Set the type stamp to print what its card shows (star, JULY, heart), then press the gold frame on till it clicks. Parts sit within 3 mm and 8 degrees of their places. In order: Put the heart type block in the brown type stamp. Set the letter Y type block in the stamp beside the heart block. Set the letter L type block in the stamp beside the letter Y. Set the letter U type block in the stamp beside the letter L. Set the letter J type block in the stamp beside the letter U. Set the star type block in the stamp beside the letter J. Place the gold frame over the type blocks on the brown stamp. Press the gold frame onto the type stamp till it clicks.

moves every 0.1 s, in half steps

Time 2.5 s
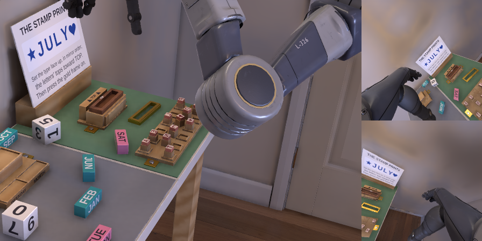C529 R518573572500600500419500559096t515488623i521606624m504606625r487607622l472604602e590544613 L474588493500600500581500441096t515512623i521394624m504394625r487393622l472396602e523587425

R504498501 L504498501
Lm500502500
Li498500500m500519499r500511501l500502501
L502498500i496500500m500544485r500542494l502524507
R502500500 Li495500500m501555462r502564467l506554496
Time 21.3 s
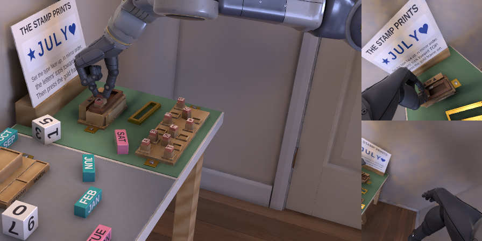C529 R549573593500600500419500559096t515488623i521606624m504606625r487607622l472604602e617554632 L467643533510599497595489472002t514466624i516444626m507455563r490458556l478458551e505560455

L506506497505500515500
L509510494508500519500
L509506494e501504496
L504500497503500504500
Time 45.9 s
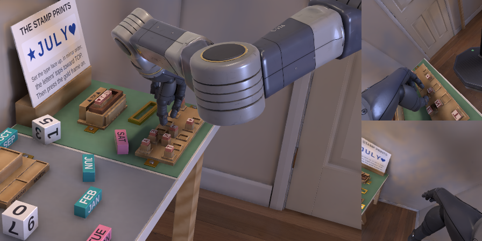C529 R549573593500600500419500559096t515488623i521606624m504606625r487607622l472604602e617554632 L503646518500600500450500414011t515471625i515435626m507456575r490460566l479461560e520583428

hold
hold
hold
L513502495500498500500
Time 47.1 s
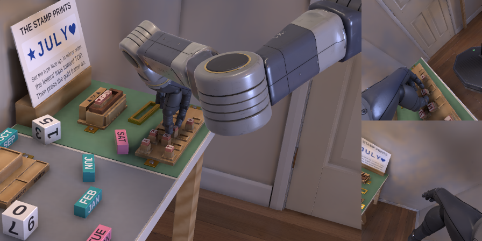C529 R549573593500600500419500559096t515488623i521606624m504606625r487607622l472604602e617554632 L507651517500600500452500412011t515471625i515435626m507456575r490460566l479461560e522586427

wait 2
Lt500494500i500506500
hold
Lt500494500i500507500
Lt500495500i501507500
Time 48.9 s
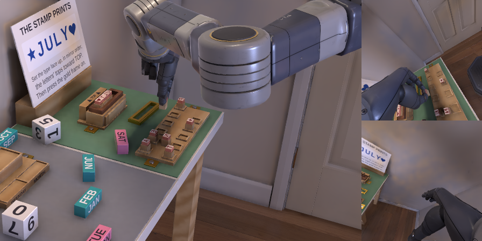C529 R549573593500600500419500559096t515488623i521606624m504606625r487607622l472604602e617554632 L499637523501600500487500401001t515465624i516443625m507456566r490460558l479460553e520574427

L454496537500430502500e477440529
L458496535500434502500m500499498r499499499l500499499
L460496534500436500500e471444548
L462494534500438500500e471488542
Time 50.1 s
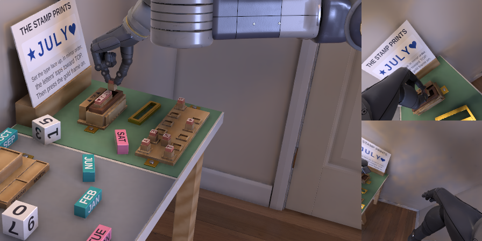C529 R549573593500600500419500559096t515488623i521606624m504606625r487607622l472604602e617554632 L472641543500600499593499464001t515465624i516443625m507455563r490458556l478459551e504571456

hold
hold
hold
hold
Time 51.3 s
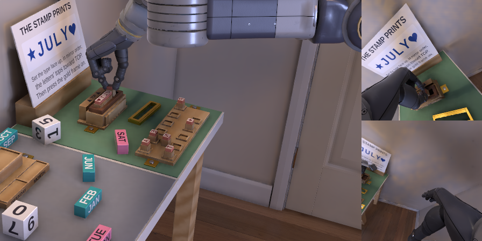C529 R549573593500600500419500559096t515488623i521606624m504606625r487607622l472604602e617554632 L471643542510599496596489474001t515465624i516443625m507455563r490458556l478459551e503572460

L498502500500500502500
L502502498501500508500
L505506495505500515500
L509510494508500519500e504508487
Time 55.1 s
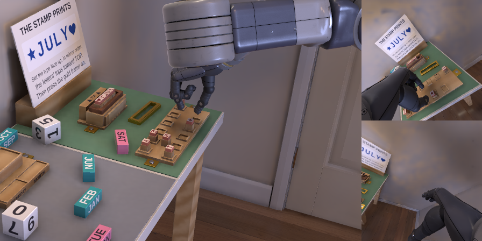C529 R549573593500600500419500559096t515488623i521606624m504606625r487607622l472604602e617555632 L514643523499600501593501464010t515471624i515435626m507457574r490459566l478461559e509573442

L507522497
hold
hold
L504498499
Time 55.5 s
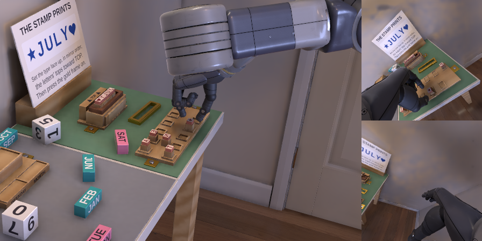C529 R549573593500600500419500559096t515488623i521606624m504606625r487607622l472604602e617555631 L515646522500600500593500463011t515471624i515435626m507457574r490459566l478461559e509575443

hold
hold
hold
L502502512
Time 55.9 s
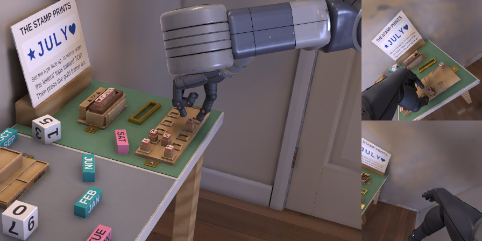C529 R549573593500600500419500559096t515488623i521606624m504606625r487607622l472604602e617555631 L515646522500600500593500463011t515471624i515435626m507457574r490459566l478461559e509575443

L502506520502500500500
L501512516
L501514504500500500500
L502514500
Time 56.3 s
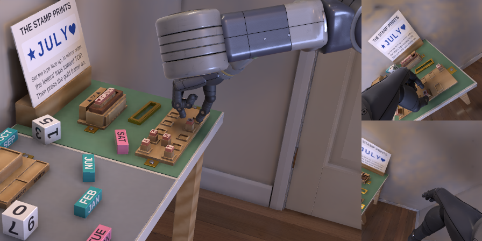C529 R549573593500600500419500559096t515488623i521606624m504606625r487607622l472604602e617555631 L515649525500600500593500463011t515471624i515435626m507457574r490459566l478461559e508578446

L502512498
L502510500
L500506500
hold
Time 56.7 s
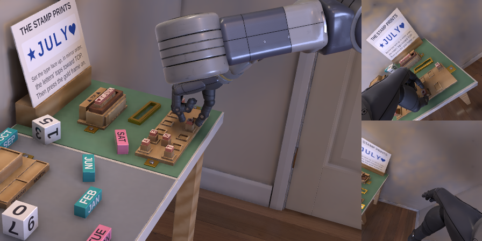C529 R549573593500600500419500559096t515488623i521606624m504606625r487607622l472604602e617555631 L515651525500600500593500463011t515471624i515435626m507457574r490459566l478461559e508579446

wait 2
Lt500496500i501506500
hold
Lt500496500i501506500
Lt500496500i501506500
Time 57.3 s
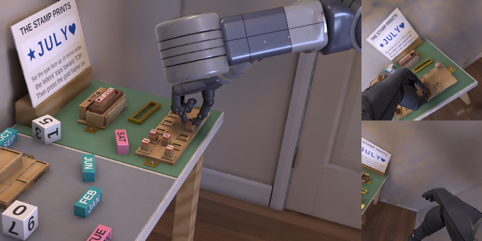C529 R549573593500600500419500559096t515488623i521606624m504606625r487607622l472604602e617555631 L515651525500600500593500463004t515468624i516440626m507457574r490459566l478461559e508579446

Li500506500
Lt500501500i500502499
Lt500496499i501506498r500500499
Lt501491497i502510496m500500497r500500497l501500497
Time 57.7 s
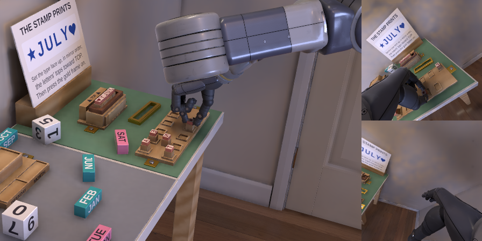C529 R549573593500600500419500559096t515488623i521606624m504606625r487607622l472604602e617555631 L515651525500600500593500463003t515468624i516443626m507457574r490459566l478461559e508579446

Lt501488496i502512496
Lm500500497r500500497
L504490499i502512496m500500497r500500497l501500498
L504470499m500500497l501500498e498476502
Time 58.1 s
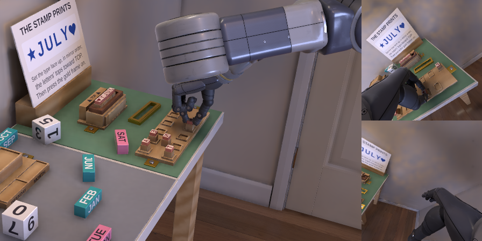C529 R549573593500600500419500559096t515488623i521606624m504606625r487607622l472604602e617555631 L515651525500600500593500463001t516465624i516443626m507457570r490460562l479461556e508579446

L496452503m500500497r500500497l500500498
L485438509m500500497r500500497l500500498
L465444519
Re500500500 L435466533t501489497m500500497r500499497l500499498e496472511
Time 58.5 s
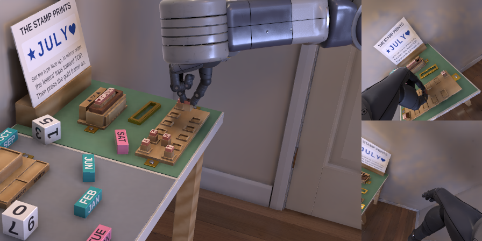C529 R549573593500600500419500559096t515488623i521606624m504606625r487607622l472604602e617554632 L511639527500600500593500463001t515466624i517443626m507456566r491460559l479461554e508571445

L417484544e492482520
L413490547e489490529
L413492547m500499498r499499499l500499499e488496533
L413492545e488500533
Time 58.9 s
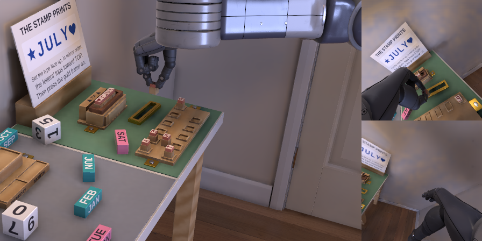C529 R549573593500600500419500559096t515488623i521606624m504606625r487607622l472604602e617554632 L492637538501600500593499463001t515466624i517443626m507456564r490459557l479460552e505568451

L416496542e488504535
L422506537t502489497m500499499r500499499l500499499e487510541
L442518525
L471530508
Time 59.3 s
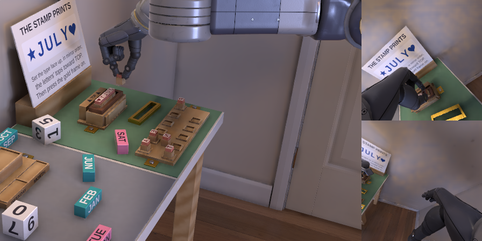C529 R549573593500600500419500559096t515488623i521606624m504606625r487607622l472604602e617553632 L475638546501600500593499463002t515466624i517443626m507455563r490458556l478458551e503569458

L493528497
L500512498
hold
hold
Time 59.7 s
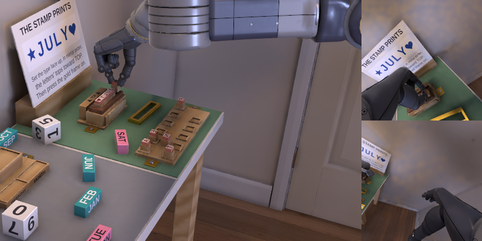C529 R549573593500600500419500559096t515488623i521606624m504606625r487607622l472604602e617554632 L474642546500600500593500463002t515466624i517443626m507455562r490457556l478458551e503572458

hold
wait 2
L499498494497488494500
L494498491494480489500
L493502495493486487500
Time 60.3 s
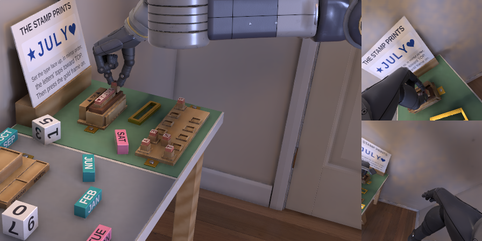C529 R549573593500600500419500559096t515488623i521606624m504606625r487607622l472604602e617554632 L473642545503600499595496469002t515466624i517443626m507455562r490457556l478458551e503572460

L496506499496494489500
L496504501497498493500
L496502501500500498500
L498502500501502504500
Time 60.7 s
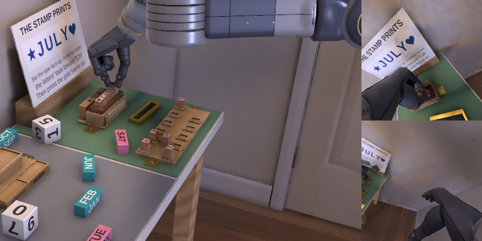C529 R549573593500600500419500559096t515488623i521606624m504606625r487607622l472604602e617554632 L472643545511599496596489474002t515466624i517443626m507455562r490457556l478458551e502573462

L502502498503500507500
L507506497505500513500
L511510496506500519500e502504489
L509506496505500513500t503489497r500499500
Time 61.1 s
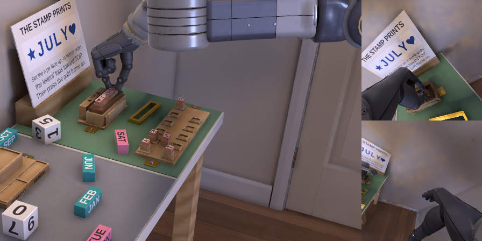C529 R549573593500600500419500559096t515488623i521606624m504606625r487607622l472604602e617554632 L472645545501600499596499473002t515466624i517443626m507455562r490457556l478458551e503574460

hold
hold
Lt502492498i501509497
Lt500497499i500503499
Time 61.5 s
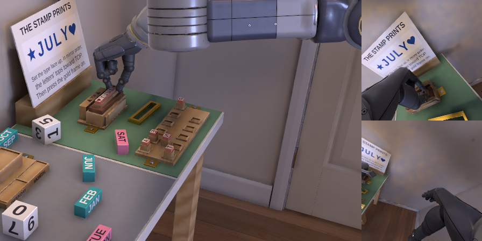C529 R549573593500600500419500559096t515488623i521606624m504606625r487607622l472604602e617554632 L473645544499600500596501473002t516466624i517443626m507455562r490457556l478458551e503574460

Lt500501500i500499500
Lt500502500i500498500
Lt500503500i500497500
Lt500504500i500496500
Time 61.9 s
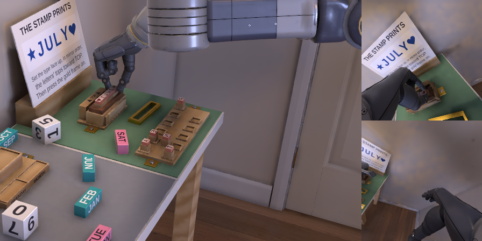C529 R549573593500600500419500559096t515488623i521606624m504606625r487607622l472604602e617554632 L473645544499600500596501473006t516468624i517441626m507455562r490457556l478458551e503574460

Lt500504500i499494500m500501505r500502503l500502504
Lt499501500m500502507r500501503l500501503
Lt499500500i498497500m500501504r500502506l501502506
Lm500502504r500501503l501500503
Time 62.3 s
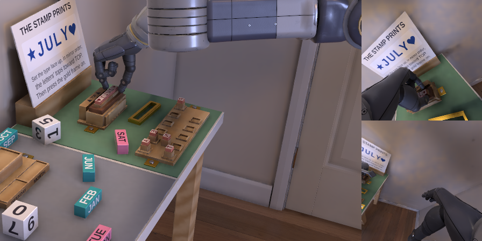C529 R549573593500600500419500559096t515488623i521606624m504606625r487607622l472604602e617554632 L473645544499600500596501473011t515471624i516435626m507456568r490458559l478460554e503574460

Lm500501504l500500503
L502486500m500501504r500500502l500500502
L504474499
L518468497m499499502r500500502
